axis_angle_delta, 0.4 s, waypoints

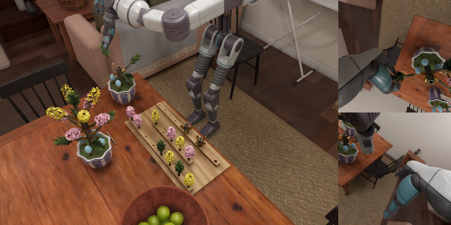R 469 -505 1114, 0 0 -100, 100 0 0, 119, tips 21 -14 152, 30 130 154, 6 130 155. L 686 -236 1053, 74 54 -40, 2 57 82, 22, tips 22 -29 153, 22 -86 154, 9 -55 83. Base. Camera 1184 900 1866, -42 -50 -76, -75 66 -1

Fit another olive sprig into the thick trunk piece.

right position: 0.0 0.1 0.0
left position: -0.7 0.3 -0.6; rotation: 0.57 0.44 -0.69 0.7; gripper: 0.7; thumb: 0.0 -0.4 0.0; index: 0.0 0.5 -0.1; middle: 0.0 0.0 0.0
base: 0.0 0.0 0.0
